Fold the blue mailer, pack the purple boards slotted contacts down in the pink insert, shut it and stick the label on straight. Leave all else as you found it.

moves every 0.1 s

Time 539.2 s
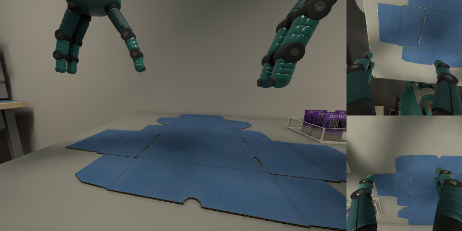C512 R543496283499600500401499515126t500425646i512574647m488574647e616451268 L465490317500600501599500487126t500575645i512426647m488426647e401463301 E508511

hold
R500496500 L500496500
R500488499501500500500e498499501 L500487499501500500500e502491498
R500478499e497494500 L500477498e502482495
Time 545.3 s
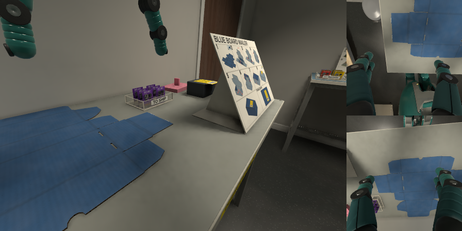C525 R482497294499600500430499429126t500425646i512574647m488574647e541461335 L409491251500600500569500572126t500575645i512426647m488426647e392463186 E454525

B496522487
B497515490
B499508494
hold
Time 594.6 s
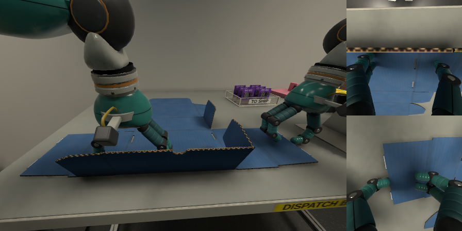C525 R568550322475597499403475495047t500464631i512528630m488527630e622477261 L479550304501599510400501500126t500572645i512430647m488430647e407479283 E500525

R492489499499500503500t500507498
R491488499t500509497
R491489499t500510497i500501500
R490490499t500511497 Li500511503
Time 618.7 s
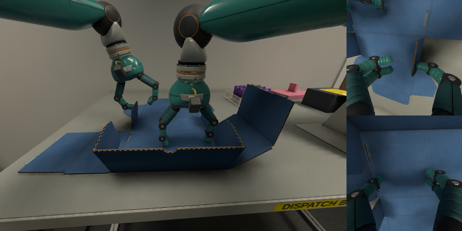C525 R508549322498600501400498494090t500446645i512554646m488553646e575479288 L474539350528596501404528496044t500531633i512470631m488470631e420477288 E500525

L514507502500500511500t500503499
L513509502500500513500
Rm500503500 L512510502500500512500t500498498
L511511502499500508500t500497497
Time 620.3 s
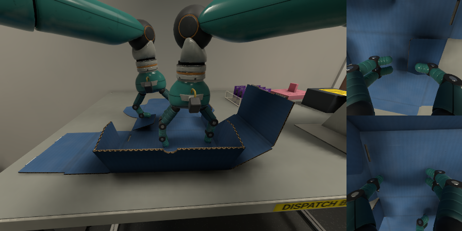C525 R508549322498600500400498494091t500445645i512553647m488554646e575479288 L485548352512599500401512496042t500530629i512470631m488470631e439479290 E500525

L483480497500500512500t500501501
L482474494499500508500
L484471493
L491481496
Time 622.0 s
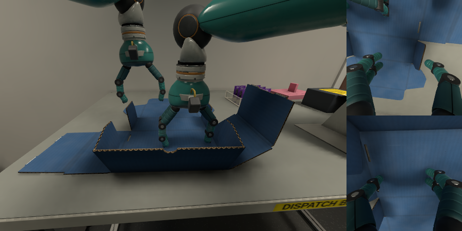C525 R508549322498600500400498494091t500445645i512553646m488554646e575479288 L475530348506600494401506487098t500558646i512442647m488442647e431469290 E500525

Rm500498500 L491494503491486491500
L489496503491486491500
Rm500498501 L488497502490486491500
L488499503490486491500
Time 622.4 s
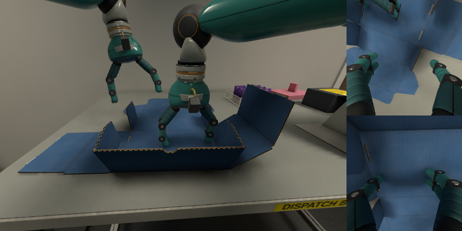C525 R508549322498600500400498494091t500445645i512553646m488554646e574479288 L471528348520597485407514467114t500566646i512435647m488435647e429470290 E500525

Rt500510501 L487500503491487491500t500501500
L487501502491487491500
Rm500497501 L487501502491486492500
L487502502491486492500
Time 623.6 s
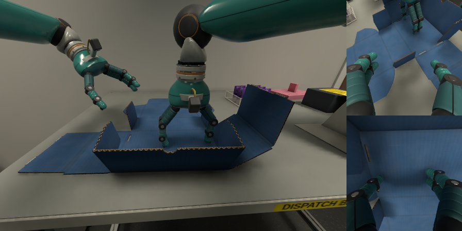C525 R508549322498600501400498494091t500445645i512553647m488554647e575479288 L458529349569569479455518413115t500567646i512435647m488435647e420482287 E500525

Rm500496501 L507510501490486491500e482515492
Rt500511501 L508510501490486491500e482515491
L508510501491486491500e481518489
L508511501491486491500e481520487
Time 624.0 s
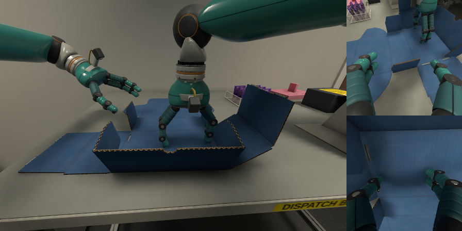C525 R508549322498600501400498494091t500446646i512553647m488554647e574479288 L462533348581557486477509403115t500567646i512435647m488435647e412490283 E500525

Rm500495500 L507511501491486491500e482519487
L506512501491486490500
Ri500494501 L506511501492488492500
L506512501495493495500
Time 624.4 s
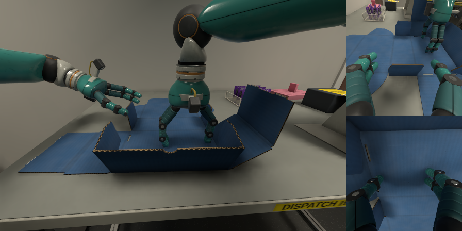C525 R508549322498600500400498494090t500446646i512553647m488552647e575479288 L466537348590543499501497400115t500567646i512435647m488435647e406498277 E500525

L506512501498497497500
Rt500510500 L506512502
L505511502
Rm500497501 L503510502
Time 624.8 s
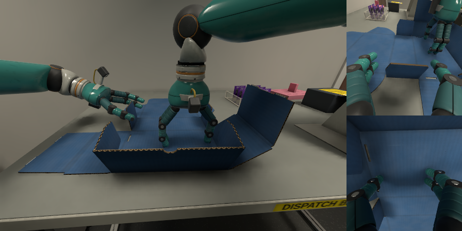C525 R508549322498600500400498494090t500446646i512553646m488552646e574479288 L468541348592540501503495400115t500567646i512435647m488435647e407501277 E500525

L502508502
Ri500495501
hold
Rm500498501
Rt500509501
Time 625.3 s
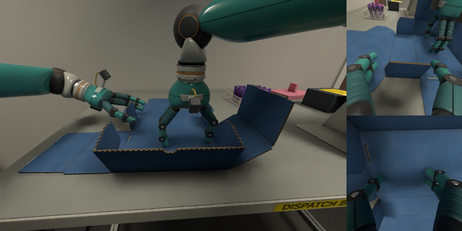C525 R508549322498600501400498494090t500446645i512553646m488552646e575479288 L469543348591540501503495400115t500567646i512435647m488435647e409502277 E500525

L500502498
L501503490
L501502486
L500498489499499500500
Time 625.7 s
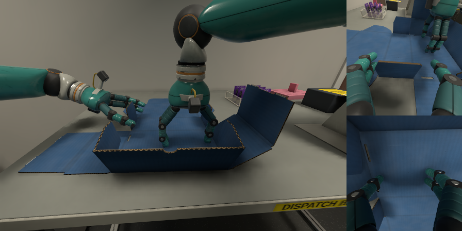C525 R508549322498600501400498494090t500446645i512553646m488552646e575479288 L469543344591541501503495400115t500567646i512435647m488435647e403503273 E500525

Rm500499501 L500494493
L500490495499500499500
L500487494499500498500e488494495
L500485491499500496500m500502500
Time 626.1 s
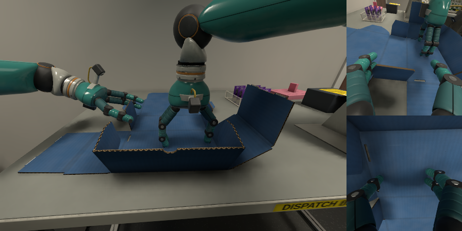C525 R508549322498600501400498494090t500446645i512553646m488552646e575479288 L470538340592539501504494400117t500567646i512435647m488431646e397502270 E500525

Rt500508501 L500484488499500494500m500504501
L499485485498500493500
Rm500500501 L499487483498500493500m500506502
L500488481499500493500m500508502
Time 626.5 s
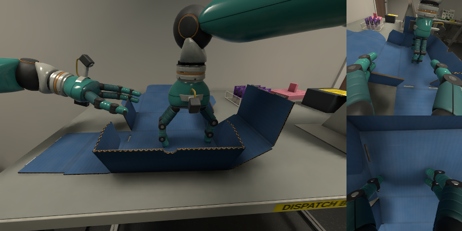C525 R508549322498600501400498494090t500446645i512553646m488552646e575479288 L470530333595530501504493400118t500567646i512435647m488429645e391502265 E500525

L500491479500500493500e486513480
Rt500508502 L500495478500500493500m500510503
L499498479500499494500m500511503
Rm500501501 L499500480500499494500e492516478
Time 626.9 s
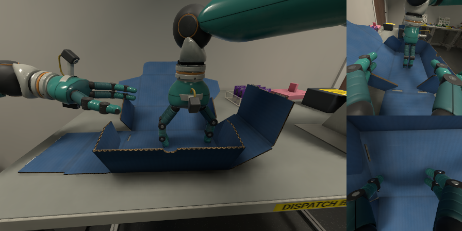C525 R508549322499600501400499494089t500446646i512553646m488552647e574479288 L470526324598521503504495400116t500567646i512435647m488432645e385506256 E500525

Ri500495502 L500503480501500494500m500511503e496520478
L500505481501500494500m500510503
L500507482502500495500
Rt500507500i500495501 L500508485502500495500m500508502
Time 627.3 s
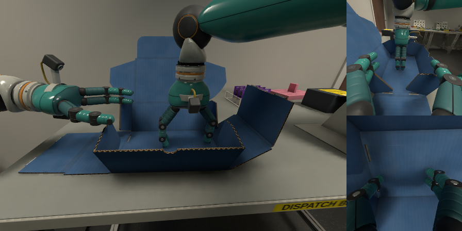C525 R508549322498600501400498494089t500446646i512553647m488552647e574479288 L470527316599513504504500400114t500567646i512435647m488437647e382513248 E500525

L500509487502500496500
L500508490501500498500m500504501
Rm500502501 L499507494
Rt500506501 Lm500501501
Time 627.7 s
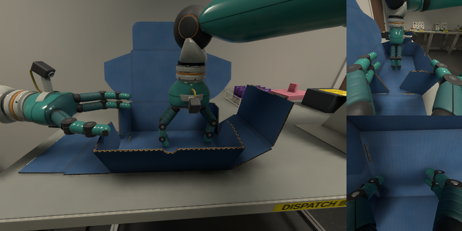C525 R508549322498600501400498494089t500446646i512553647m488552647e575479288 L470528312599511504504503400113t500567646i512435647m488439648e381516243 E500525

L500504501499500500500
Rm500502500 Lm500499500
hold
Rm500503500 Lm500499500
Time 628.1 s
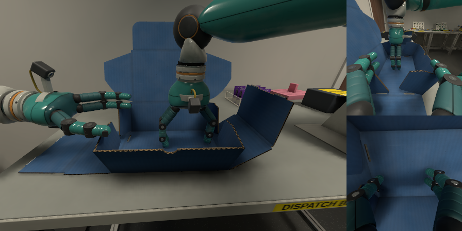C525 R508549322498600501400498494089t500446646i512553647m488552647e574479288 L470528312599511504504503400114t500567646i512435647m488437648e381516243 E500525

Rt500506500 L500501504497500500500m500499500
L501495510493501500500
L501492517491501500500m500500499
R502516499m500503500 L500494523494500502500
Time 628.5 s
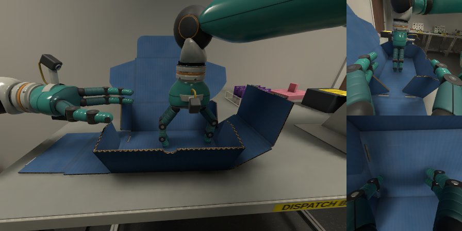C525 R508549322498600501400498494090t500446645i512553647m488552647e575479288 L470525316599511502503495400115t500567646i512435647m488435647e383514247 E500525

Rt500505501i500495501 L500498527497500504500
Rm500503500 L500500529499500506500
L500502530499500507500
L500507530499500507500
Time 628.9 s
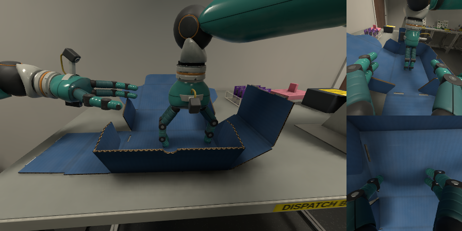C525 R508549322498600501400498494090t500446645i512553647m488552647e575479288 L470525329598520502503494400115t500567646i512435647m488435646e388510257 E500525

Rm500504500 L501513528500500507500e516490523
L501519524500500507500m500499500e515492520
L500520518500500506500
L500519509500500505500
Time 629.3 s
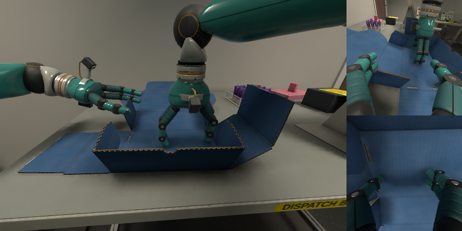C525 R508549322498600501400498494090t500446645i512553647m488552647e575479288 L470533337596529501503494400115t500567646i512435647m488434646e395507265 E500525

Ri500495501 L500512501499500502500
L500502493498500499500
Rm500504500 L500495486497500497500m500504502
L499494483498500495500
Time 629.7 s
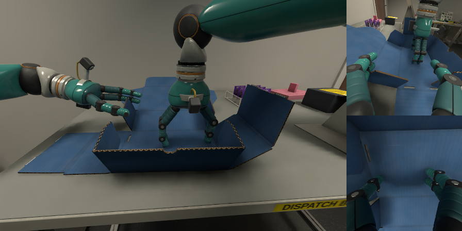C525 R508549322498600501400498494090t500446645i512553646m488552646e575479288 L470531334596527501503494400118t500567646i512435647m488428644e393508264 E500525

Rm500505500 L499495483499499494500m500509503
L500497482500499494500m500511503
L500499481499500494500m500512504
Rt500504501 L500501481499500494500m500512504
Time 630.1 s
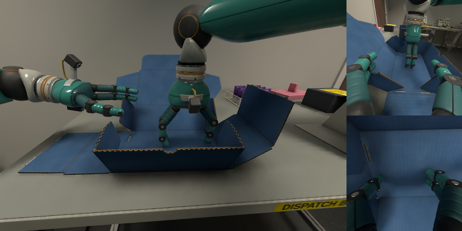C525 R508549322498600501400498494090t500446645i512553646m488552646e575479288 L470528326598519503504497400117t500567646i512435647m488431645e388511257 E500525

L500503482499500495500m500512504
L500505482498500495500m500512503
L500506483498500495500
L499508486498500496500e495506487
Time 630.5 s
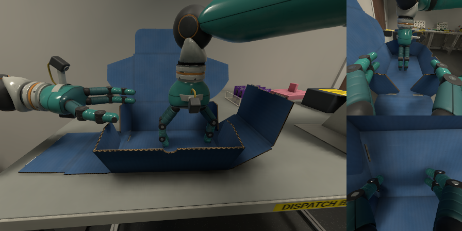C525 R508549322498600501400498494090t500446646i512553646m488552646e575479288 L470527319599513504504500400113t500567646i512435647m488438647e385515250 E500525

L499508488498500497500e495504489
L500510487m500504501
Rm500506500 L500510487497501499500m500502501
L500509490
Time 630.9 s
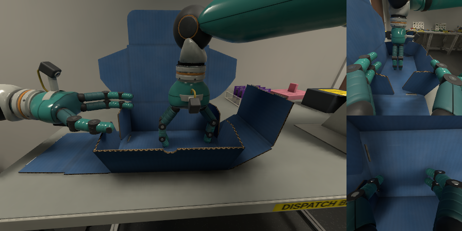C525 R508549322498600501400498494090t500446646i512553646m488552646e574479288 L470528314599511503503501400112t500567646i512435647m488441648e383516245 E500525

L500508495m500498500
Lm500497499
Lm500496499
L499505501m500495498
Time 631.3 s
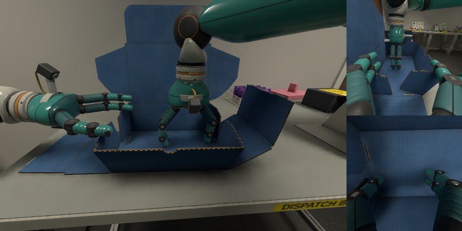C525 R508549322498600501400498494090t500446646i512553646m488553647e574479288 L471529312599511503503501400112t500567646i512435647m488440648e382516244 E500525

Lm500494498
L499506501t500503500i500497500m500491498
Rt500503501 L498507500496499500500m500491498
Rm500506500 L498508498495499500500t500504500i500495500m500490498
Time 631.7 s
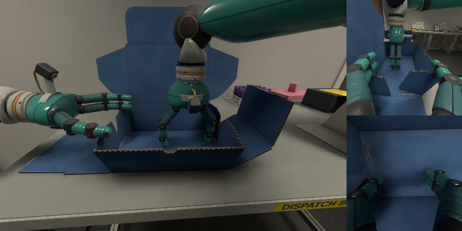C525 R508549322498600501400498494090t500446646i512553646m488553647e574479288 L470529312599511504504501400120t500569646i512432647m488432646e382516244 E500525

L499510498m500491498
L499511498t500505500i500495500m500490498
L499511498i500497500
L499511500t500502500m500493499
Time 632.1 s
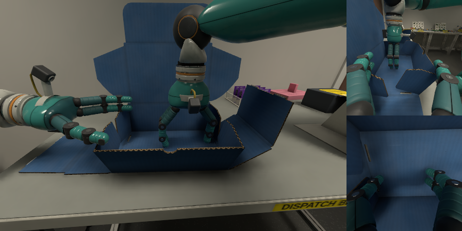C525 R508549322498600501400498494090t500446646i512553646m488553647e574479289 L471530310599511504504501400126t500575646i512427646m488425646e381517242 E500525

L499511502
hold
Lm500496498
Lm500496498
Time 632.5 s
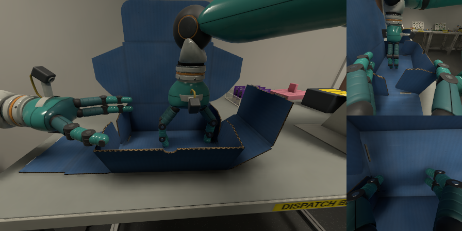C525 R508549322498600501400498494090t500446646i512553646m488553647e574479289 L471530310599511504504501400126t500574646i512427646m488426648e381517242 E500525

Lm500496497
hold
R502511499t500506500i500493500m500497500
R502498499497500498500i500494500m500496500 Lm500493496
R501481498496500498500t500505500i500494500m500495500 Lm500492496
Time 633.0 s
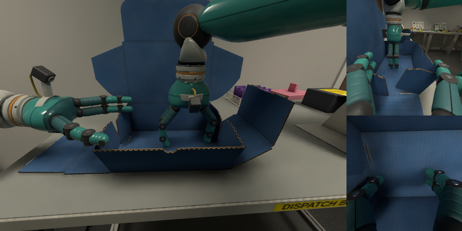C525 R508549322499600499400499494084t500449646i512550646m488552646e574479289 L471530310599511504503501400126t500574646i512427646m488430648e381517242 E500525

R499462500497501499500i500495500m500495500 L498509502
R498455496497501500500m500495500 Lm500490496
R496462485496500500500t500501500
R496471474495500499500t500502500
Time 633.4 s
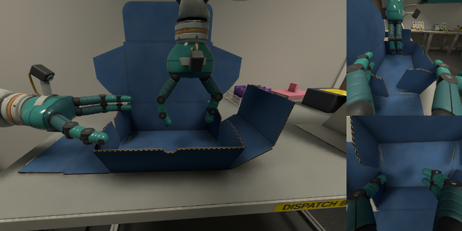C525 R508531318500600495400499495078t500451646i512545646m488546646e575470289 L470529310599511504504502400126t500574646i512427646m488426646e381517242 E500525

R496482464495500499500i500497500m500497500e506488499
R495493457495500500500t500512500i500490500m500490500e508493498
R497500455496501500500t500501500i500499500m500499500
R498505455496501500500i500503500m500502500
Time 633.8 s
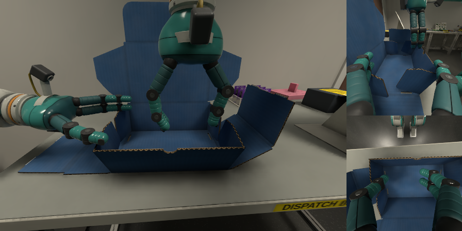C525 R506525299500599490400500495065t500458646i512540646m488540647e578467288 L470530310599511504504502400126t500574646i512427646m488425646e381517242 E500525

R500513458495500500500 Lm500495498
R500519465495500500500t500498500
R500525481496500500500 Lm500496498
R500524498497500500500
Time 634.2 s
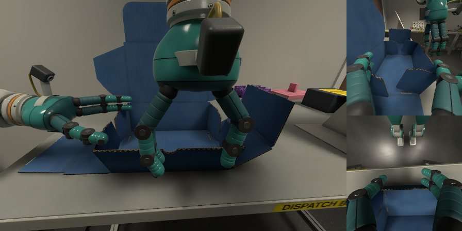C525 R506533284500599484400500495074t500454646i512545646m488544647e580472288 L470530310599511504504502400126t500574646i512427646m488425646e381517242 E500525

R499516512 Lm500497498
R499507519 Lm500496498
R499503518
R499502515 L499512501496500499500i500501500m500498499
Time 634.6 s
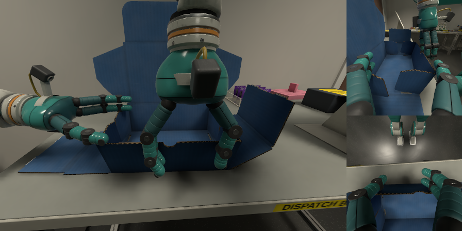C525 R506536289500599483400500496074t500454646i512545646m488545646e579475288 L470530310599511504504502400126t500574646i512427646m488427646e381517242 E500525

R500501511 L499515501502499499500
R500501508 L499518501507499500500t500499500m500501500
L499519502509500500500t500494502i500504502m500504501
L499518503507500500500t500488504i500509503m500508503
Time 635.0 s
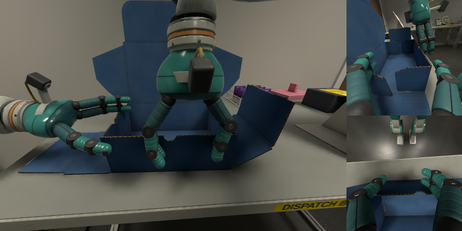C525 R506536293500599483400499495074t500454646i512545646m488545646e579475288 L470532310599511506504515401126t500574646i512428647m488430647e383520240 E500525

L499515504502500500500t500478505i500517504m500515503
L499512505t500480504i500516503m500514503
L499510506496500500500t500478502i500517502m500516502
R504501500t500501500i500498500m500499500 L499510506t500483501i500512502m500511501
